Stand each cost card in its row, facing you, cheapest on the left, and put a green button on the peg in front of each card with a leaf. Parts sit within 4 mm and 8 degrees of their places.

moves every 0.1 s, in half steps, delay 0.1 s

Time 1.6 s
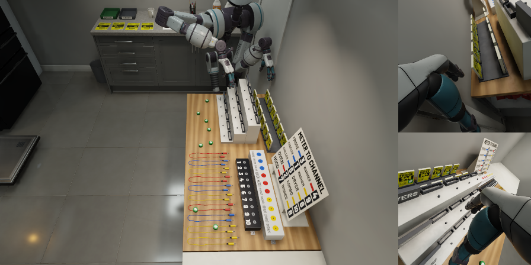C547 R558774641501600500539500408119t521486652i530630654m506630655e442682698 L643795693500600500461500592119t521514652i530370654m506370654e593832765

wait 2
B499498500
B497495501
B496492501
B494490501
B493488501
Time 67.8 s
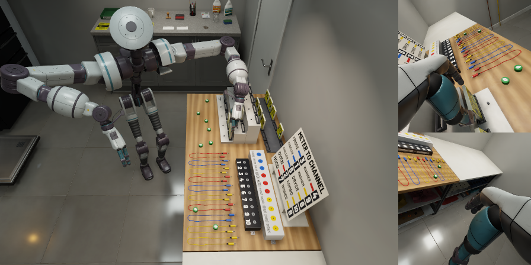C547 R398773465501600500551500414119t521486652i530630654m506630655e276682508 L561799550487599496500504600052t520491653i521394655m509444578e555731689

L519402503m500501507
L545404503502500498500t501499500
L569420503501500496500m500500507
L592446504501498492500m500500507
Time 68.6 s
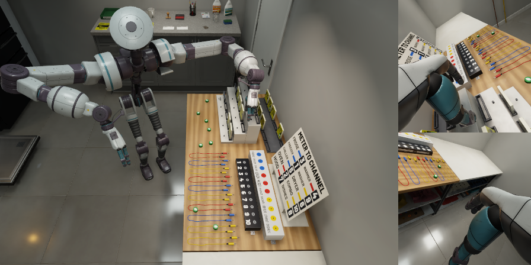C547 R398773465501600500551500414119t521486652i530630654m506630655e276682508 L591777551496600497499503600051t521491653i521393655m509446592e557729685

L612506505500498490500
L612504507500498490500
L612504505502498488500
L612504505502498488500
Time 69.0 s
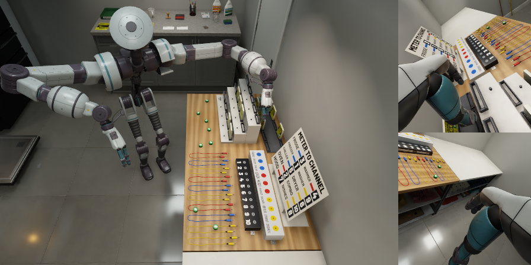C547 R398773465501600500551499414119t521486652i530630654m506630655e276682508 L613778552502600497498503600051t521491653i521393655m509446593e559732677

L612504505502498488500e514506449
L612508505502498486500e514504447
L610516505502498486500
L598538503502498488500
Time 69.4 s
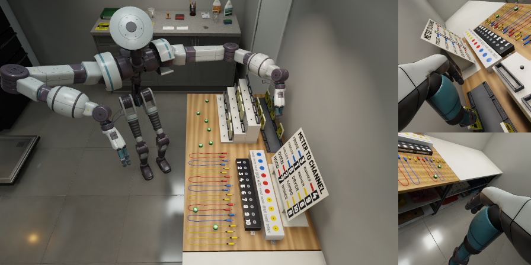C547 R398774465501600500551500414119t521486652i530630654m506630655e276682508 L636779553509600498497502600051t521491653i521393655m509445593e562733666

L583556503500498488500
L561576503
L541584504
L520584501
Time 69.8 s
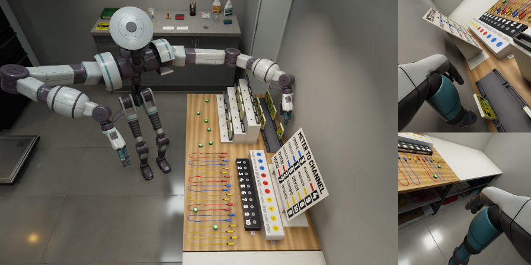C547 R398774465501600500551500414119t521486652i530630654m506630655e276682508 L649792554514599498497502600051t521491653i521393655m509445593e563738657

L508574499
L502548500e500508498
Le500498502
hold
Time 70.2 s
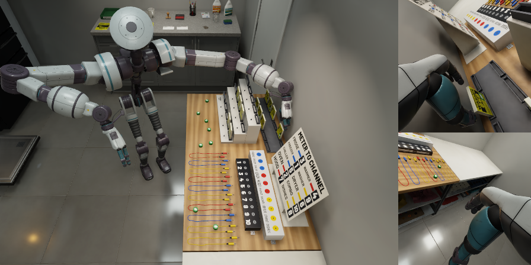C547 R398773465501600500551500414119t521486652i530630654m506630655e276682508 L651802554514599498496502600051t521491653i521393655m509445593e563741656

hold
hold
L498518500
L496534501
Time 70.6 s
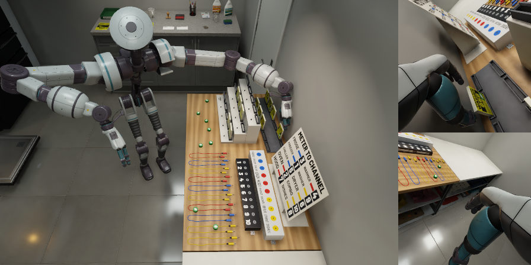C547 R398773465501600500551500414119t521486652i530630654m506630655e276682508 L650804554515599499496502600051t521491653i521393655m509445593e563741656

L496536501
L498522500
L500508500
hold
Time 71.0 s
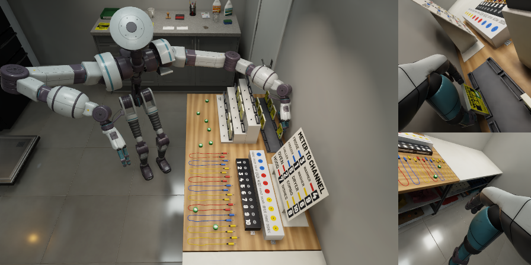C547 R398773465501600500551500414119t521486652i530630654m506630655e276682508 L650808554515599499496502600051t521491653i521393655m509445593e563743656

hold
Lt500498500i500502500
Lt500495500i500505500
Lt500495500
Lt500495500i500505500
hold
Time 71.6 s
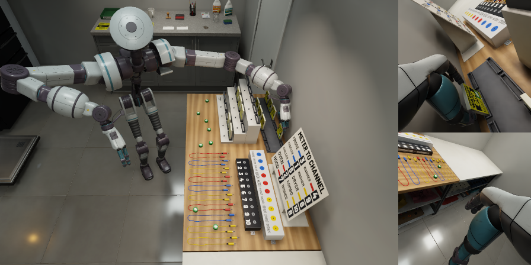C547 R398774465501600500551500414119t521486652i530630654m506630655e276682508 L650808554515599498496502600046t521488653i521397655m509445593e563743656

Lt500489500i501511500m500500497
Lt501482499i502518499m500501496
Lt501481498i502519498
Lt501480498i502520498m500500496
Lt501480498m500500496
Lm500500496
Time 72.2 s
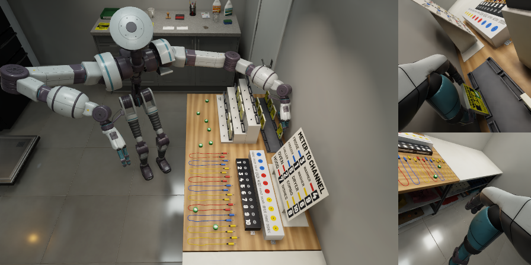C547 R398773465501600500551500414119t521486652i530630654m506630655e276682508 L650808554515599499496502600044t521486653i521398655m509446587e563743656

Lm500500496
hold
Lm500500496
L500494500
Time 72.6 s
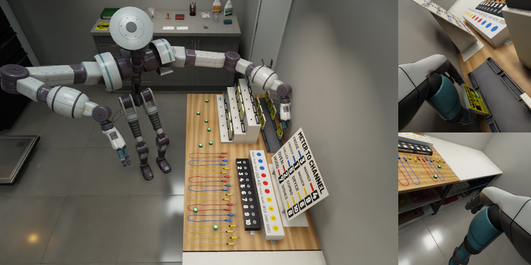C547 R398773465501600500551500414119t521486652i530630654m506630655e276682508 L650808554515599499496502600044t522486653i521398655m509446583e563743656

L500470500m500500497
L500438500
L500406500m500499498
L496390499
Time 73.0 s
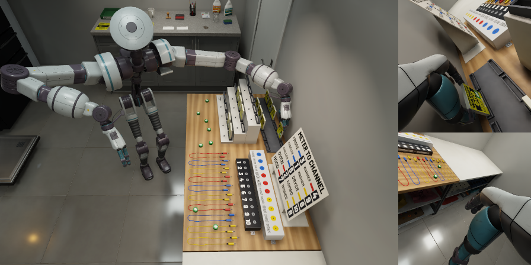C547 R398773465501600500551500414119t521486652i530630654m506630655e276682508 L650801554515599498496502600044t522486653i521398655m509446580e563740657

L488386498e502460510
L477390497
L459396498
L441410497
